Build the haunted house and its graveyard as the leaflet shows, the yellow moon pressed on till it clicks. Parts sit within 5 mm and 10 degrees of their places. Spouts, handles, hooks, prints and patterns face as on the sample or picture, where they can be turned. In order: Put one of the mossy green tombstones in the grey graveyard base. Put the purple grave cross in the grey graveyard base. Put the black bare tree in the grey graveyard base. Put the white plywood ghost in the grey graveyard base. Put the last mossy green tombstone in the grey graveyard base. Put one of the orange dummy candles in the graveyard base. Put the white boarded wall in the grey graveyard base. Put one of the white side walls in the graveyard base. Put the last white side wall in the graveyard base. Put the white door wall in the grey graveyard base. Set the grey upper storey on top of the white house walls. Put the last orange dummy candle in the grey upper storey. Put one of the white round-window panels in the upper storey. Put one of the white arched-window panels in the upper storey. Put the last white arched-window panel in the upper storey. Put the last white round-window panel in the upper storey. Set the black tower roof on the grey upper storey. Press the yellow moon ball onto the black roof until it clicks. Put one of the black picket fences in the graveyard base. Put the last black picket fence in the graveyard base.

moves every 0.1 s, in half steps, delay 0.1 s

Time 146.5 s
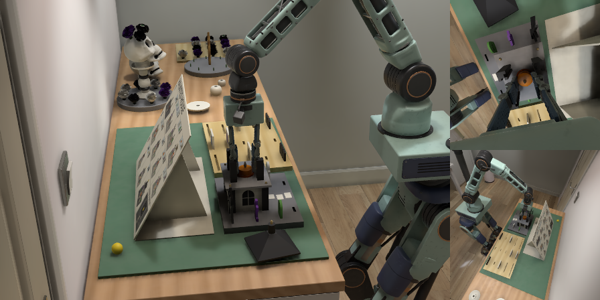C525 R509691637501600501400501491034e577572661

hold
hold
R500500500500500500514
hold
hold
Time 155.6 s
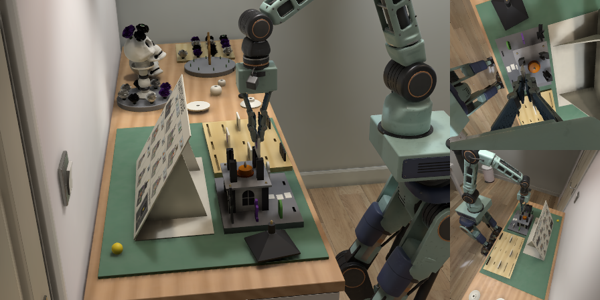C525 R517671637501600500400501491004e592565663

R500510500
R500506500500500500500
R500504500
hold
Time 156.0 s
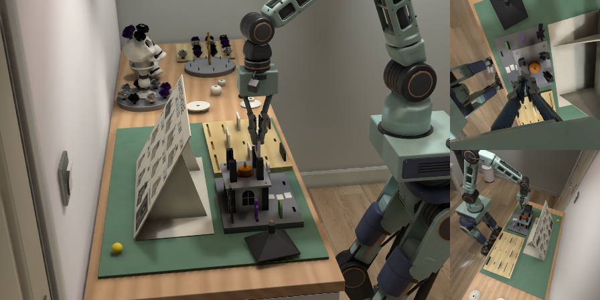C525 R517673637500600500400500491004e592565663

hold
hold
R500506500
R500516500
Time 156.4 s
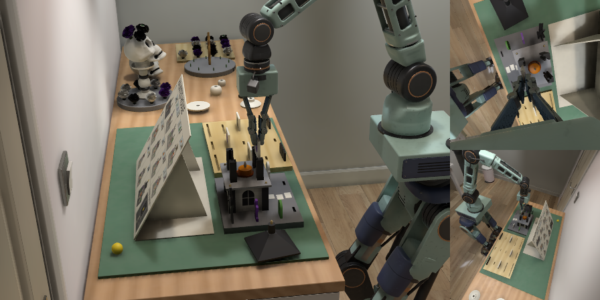C525 R517674637500600500400500491004e592565663

R500528500
R500538500
R500544500
R500544500e479508502
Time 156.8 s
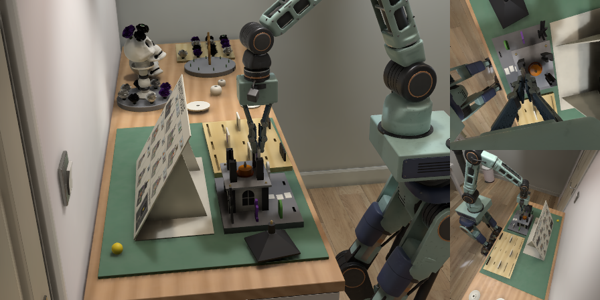C525 R517681637500600500400500491004e588566662

R500532500
R500520500500500500512
R501514501
hold
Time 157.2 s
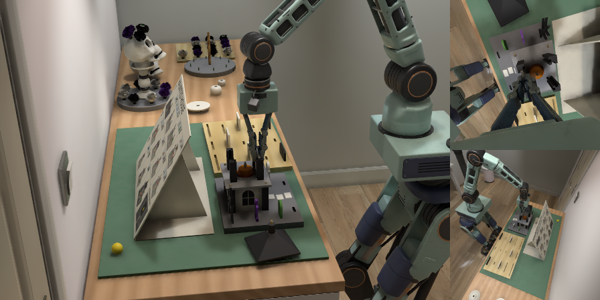C525 R517686637500600501400501491012e586567662

hold
R500498500
hold
hold
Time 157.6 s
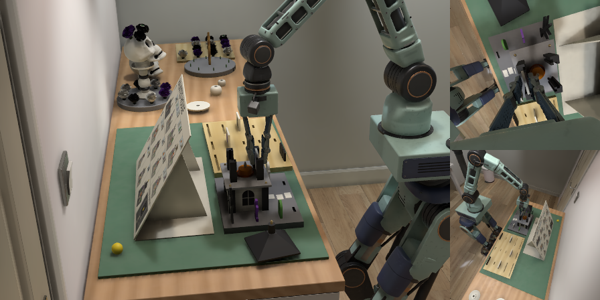C525 R517686637500600500400500491018e586567662

hold
R500488500
R500474500
R499460504
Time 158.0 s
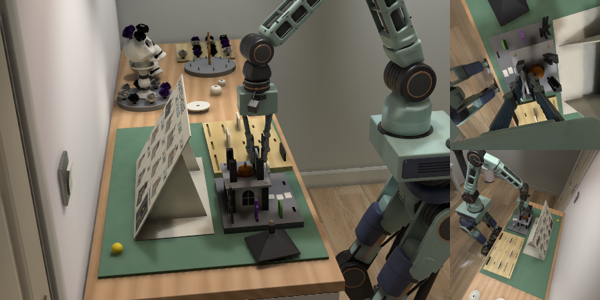C525 R517682637500600500400500491018e587567663

R500454514
R499462541
R496476568
R493494591
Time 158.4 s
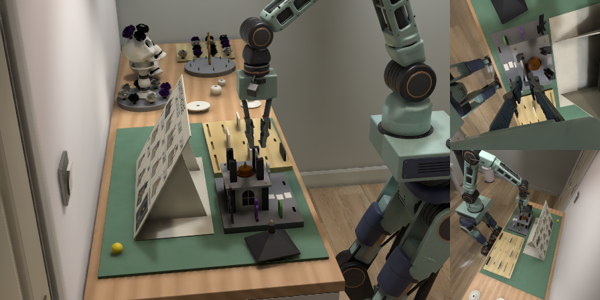C525 R517676646500600500400500491018e592565666

R493506599500498500504
R495516603
R495522601
R493528599
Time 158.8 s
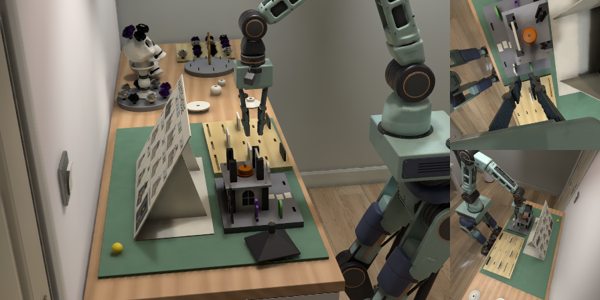C525 R516679670500600500401500490022e592564671

R495534598
R495540595
R496546588
R496554576
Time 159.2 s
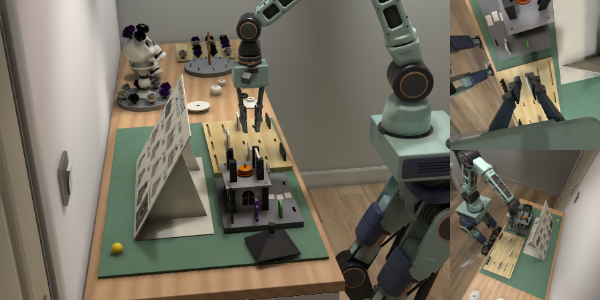C525 R515688690500600499401500490022e586567676

R497556558500498500500
R499546535
R499532516
R500516503
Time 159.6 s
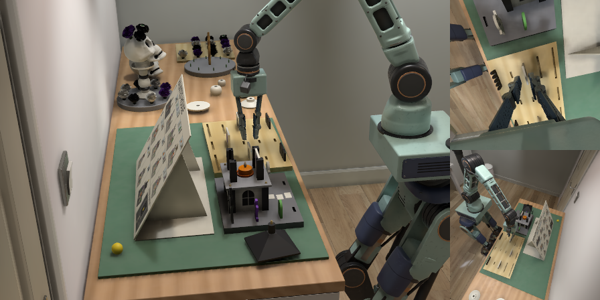C525 R514697696500600499401500489022e579570679

hold
hold
hold
R500508500
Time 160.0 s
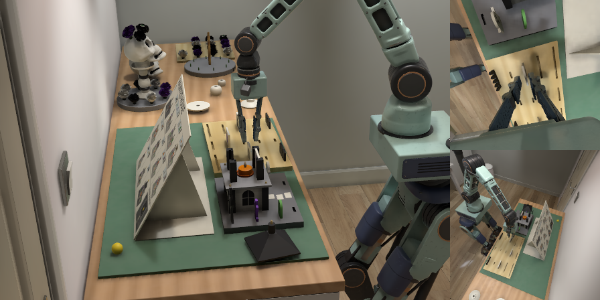C525 R515697696500600499401500489022e579570679

R500520500
R500536500503500500500
R500542500
R500538500
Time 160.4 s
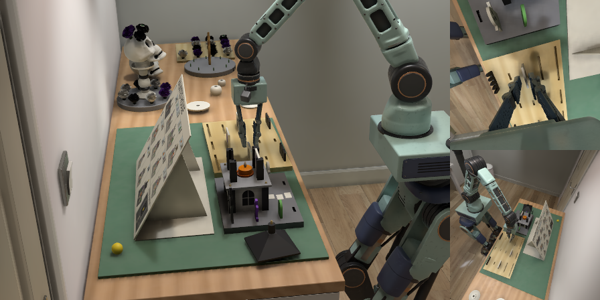C525 R515705696500600501401500489022e575572679

R499526501500500500478
R500514500
hold
R500500500
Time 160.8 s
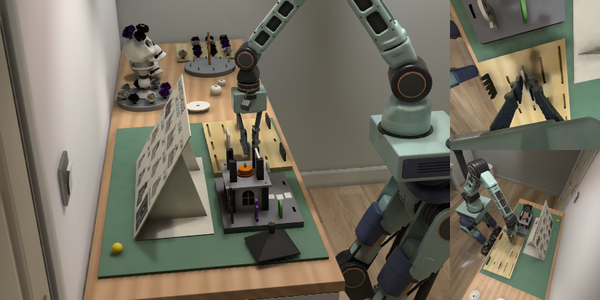C525 R515708696500600501401500489005e572574680

hold
hold
R500500500
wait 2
R500486500
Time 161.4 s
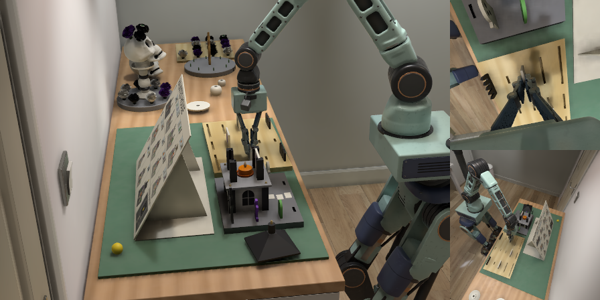C525 R514708696500600501401500489004e572574680

R500472500500498500500
R500456494500492500500
R498450487500484500500
R495448476500474500500
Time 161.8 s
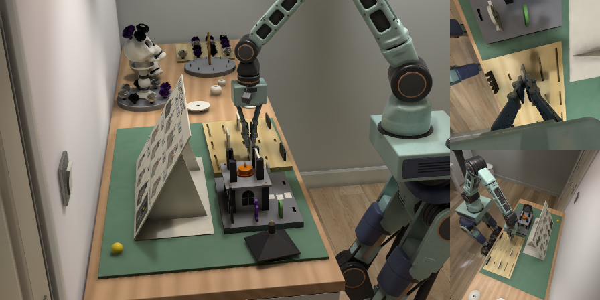C525 R514699695500600501402500483004e578571679

R495452465500466500500
R495454459501462499500
R496458458500462497500
R495460456499462499500
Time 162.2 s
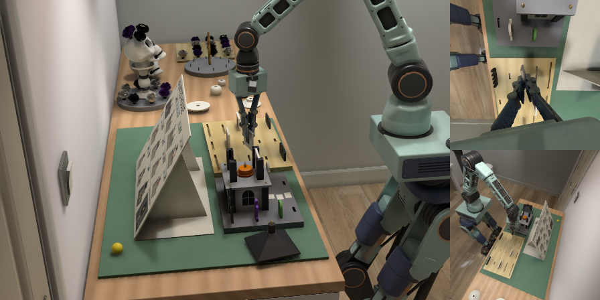C525 R513688686500600501411501453004e584568676

R495464456499462499500
R495466456500462500500
R493466455500462500500
R495466453499462499500
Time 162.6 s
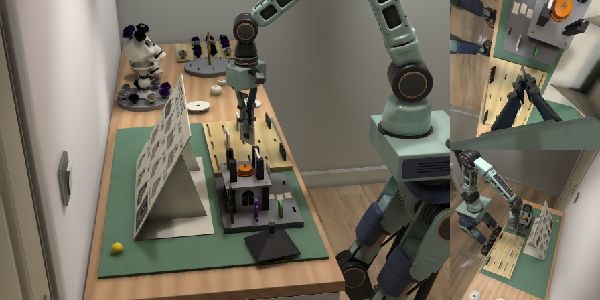C525 R512682677500600501426501433004e587566674

R495468453499462499500
R495470453500462500500
R493470455500462500500
R495472453500462500500
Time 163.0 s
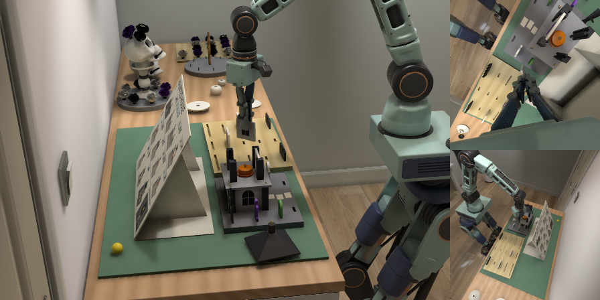C525 R511675667500600501448501414004e589565673

R495474453499462499500
R495476453499462499500
R493476452500462500500
R495478451500462500500
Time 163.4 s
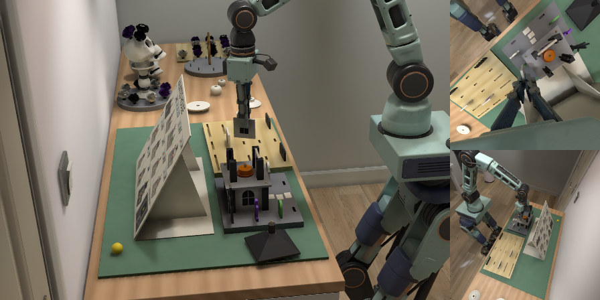C525 R509669657500600501475501403004e589565671

R495482451500462500500
R493490455499464499500
R495498459499468499500
R497506472500476500500
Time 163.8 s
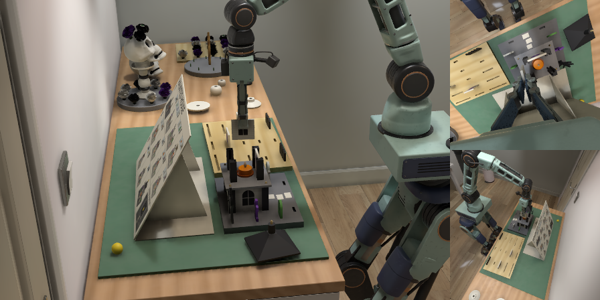C525 R508667646501600500504500400004e587566670

R498512484500486500500
R500510494499494501500
hold
R500500500500500500500
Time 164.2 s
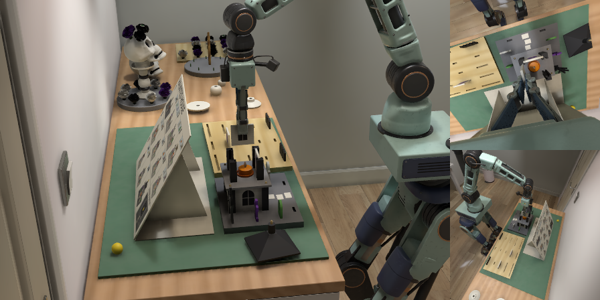C525 R508668645500600500509500400004e586567669

hold
hold
hold
R499502501
R499506501
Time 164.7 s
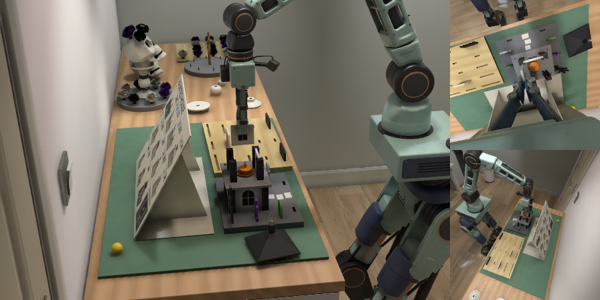C525 R508668645501600500509500400004e586567669

R499510501500498500500
R499510501
R500508500
R500508500499500501500
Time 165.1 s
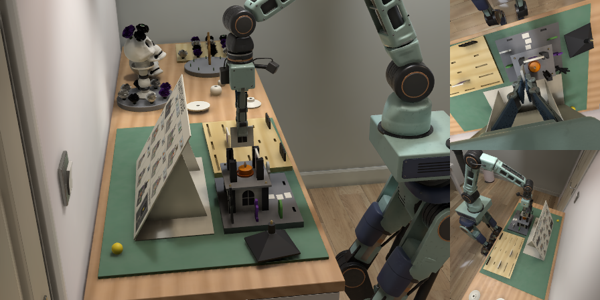C525 R508671645501600500510500400004e585567669

R500510500
R500510500
R500508500e493502507
R500508500
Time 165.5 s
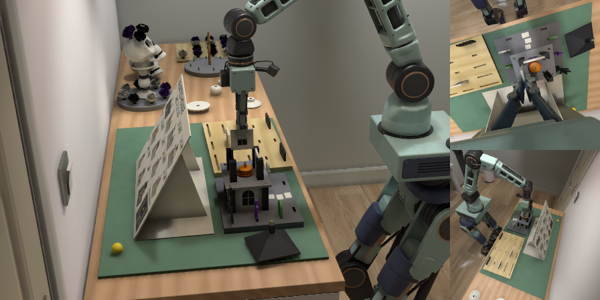C525 R508672645500600500510500400004e584567670

hold
hold
hold
R500506500
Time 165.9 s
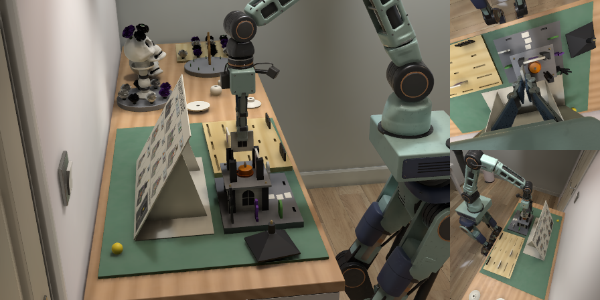C525 R508673645500600500510500400004e584567670

R500516500
R500530500
R500540500
R500544500
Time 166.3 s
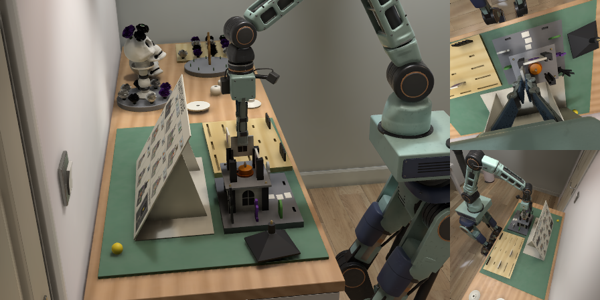C525 R508680645500600500510500400004e581569670

R500544500
R500534500
R500522500500500500512
hold
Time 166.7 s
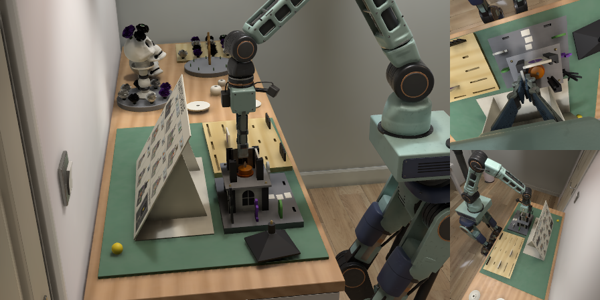C525 R508686645500600500509500400008e578570670

R499508499
hold
hold
hold
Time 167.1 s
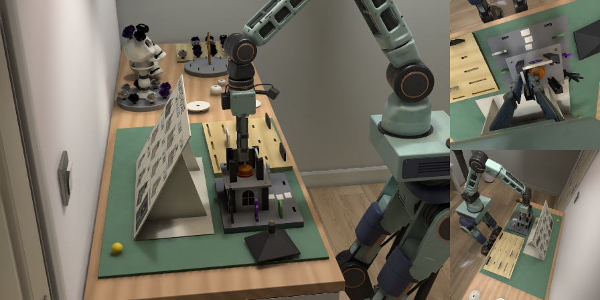C525 R508687645500600500510500400018e578570670

R500486500
R501472501
R500456508500504500500
R500450517500510500500
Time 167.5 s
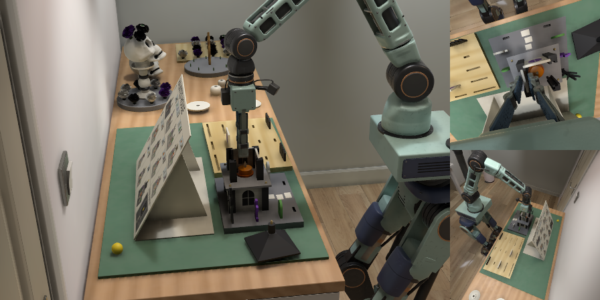C525 R508681646500600500509500400018e581569670

R499458544500520500500
R499472571500528500500
R499486588499534499500
R500494592499536499500
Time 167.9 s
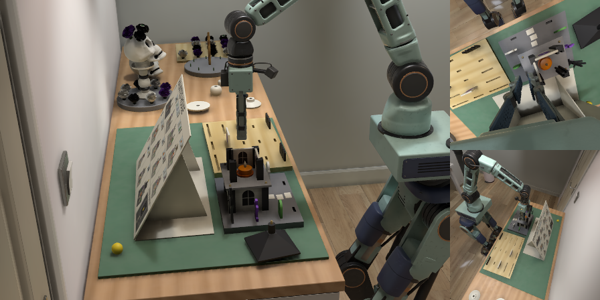C525 R508675659500600499489499401018e586567673

R500502592501536499500
R499506593501536499504
R499510593501536499500
R499510593501536501500
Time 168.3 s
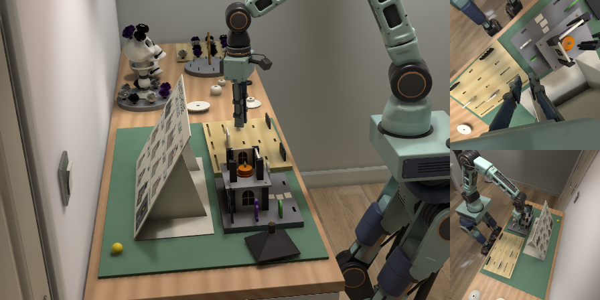C525 R508676682501600499459500409022e586567677

R499512593501538501500
R500512592501538499500
R499514593501536499500
R499516593501536501500
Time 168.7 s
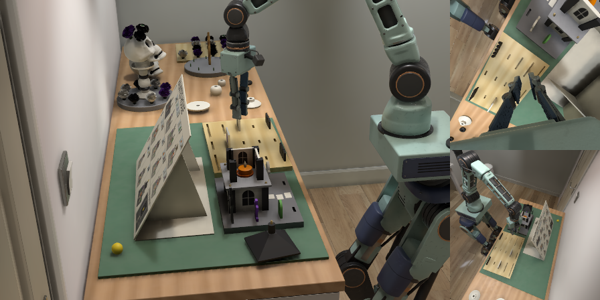C525 R508678699501600499439500421022e583568682

R500518592501536501500
R500520592501536501500
R499522591501536501500
R500522592501536499500
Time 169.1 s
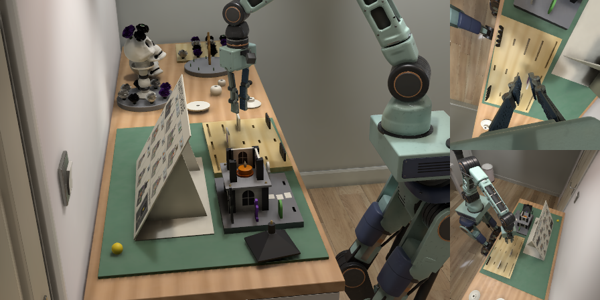C525 R508683719500600500419500441022e579571688

R499522591501536499500
R499526591501536501500
R500528589501536501500
R499530588501536501500e475532543
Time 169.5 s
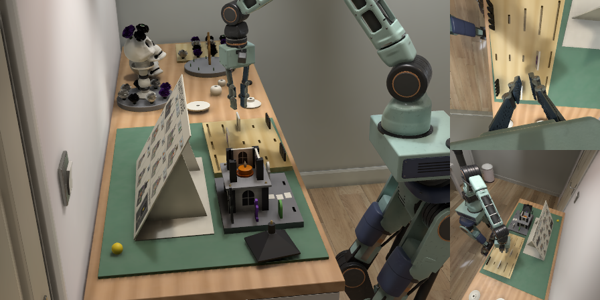C525 R508688739501600499406500465022e572577696

R499534582501534501500
R500538572501530501500
R500534550501522501500
R499526527501512501500
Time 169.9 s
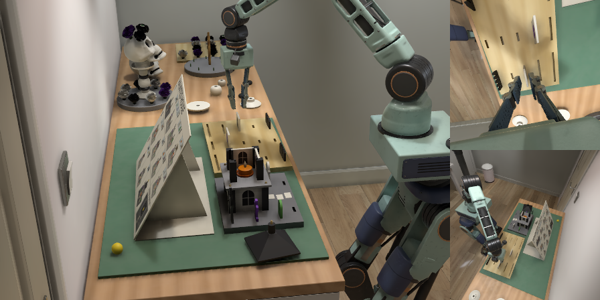C525 R508696754500600499401500487022e567585704

R500512511
hold
R501500499500500500500
hold
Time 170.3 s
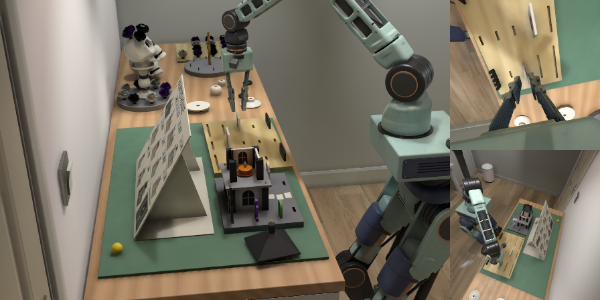C525 R508698756500600500401500489022e566586705

R499502499
R499508499
R499518499
R500534497
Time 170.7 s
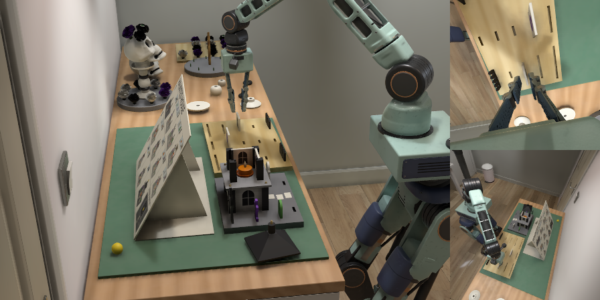C525 R508699755500600500401500489022e566586705

R500544497
R499538499
R499526499500500500478
R500514500
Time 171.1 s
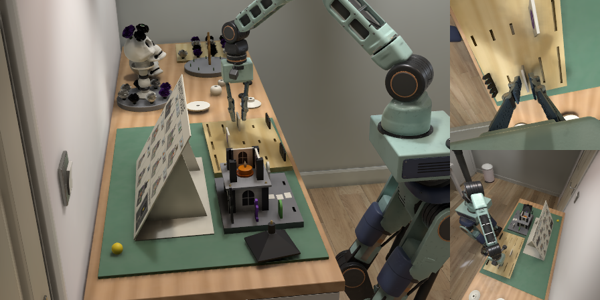C525 R508707755500600500401500489022e563589707

hold
hold
R500500500
hold
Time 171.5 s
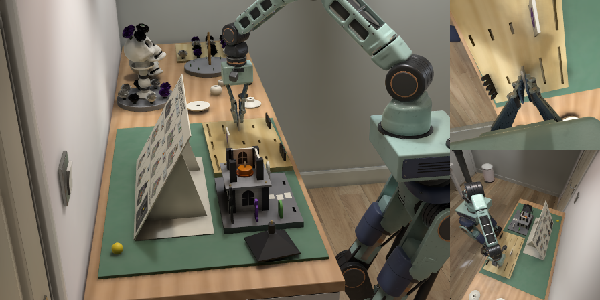C525 R508708755500600500401500489004e563590707

hold
hold
hold
R500486500
R501472499
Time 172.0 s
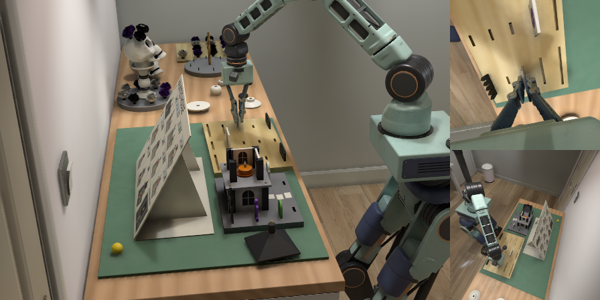C525 R508707755500600500401500489004e563589707

R501460490500496500500
R500454477500490500500
R500452450500480500500
R501452424500472500500
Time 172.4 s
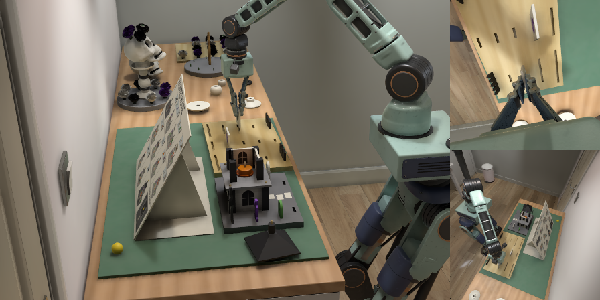C525 R508698750500600500402500481004e568583702

R502454405500466500500
R502458400499466499500
R502462400499466499500
R501464398499464499500
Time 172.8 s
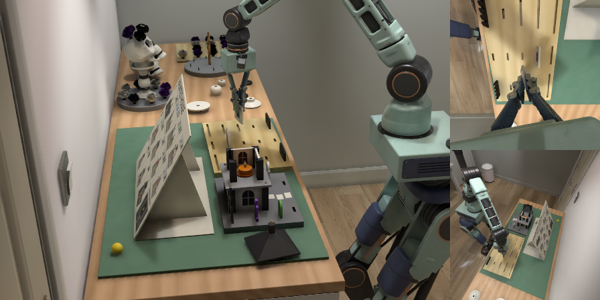C525 R508688728499600500410499457004e575574691

R502466397499464499500
R502468397499464499500
R501468395499464499500
R501470395499464499500
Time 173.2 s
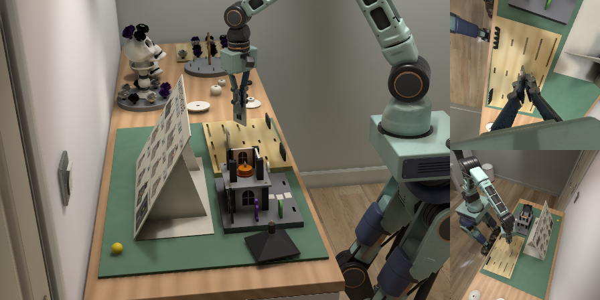C525 R508681706500600500425500434004e582569683

R502470394499464499500
R501470395499464499500
R501472395499464499500
R501476395499464499500
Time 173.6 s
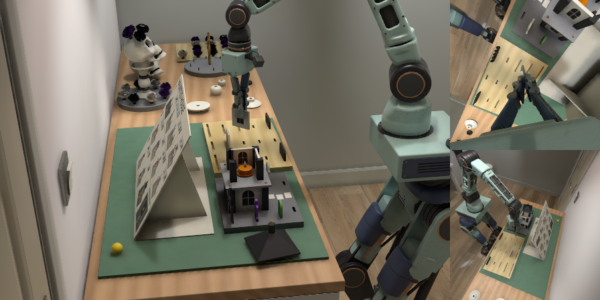C525 R509675683501600500446500416004e587566677

R501476395499464501500
R502476394499464501500
R504478395499464499500
R502480394499464499500
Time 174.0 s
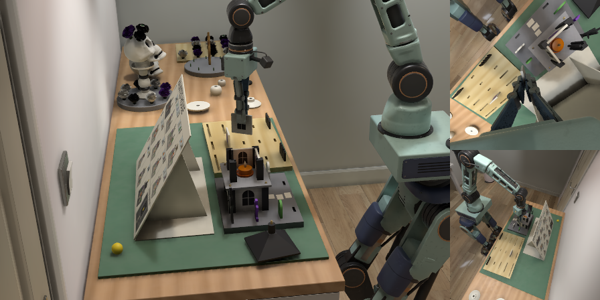C525 R509670663500600500467500405004e589566672

R501482392499462499500
R502486394499464501500
R502492400499466501500
R501498409499470499500e477510486
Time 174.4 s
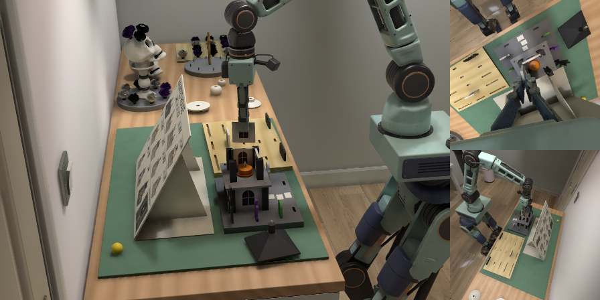C525 R509666637500600500498500400004e586567667

R502508438499478499500
R499514466497488500500
R500510486499494501500
hold
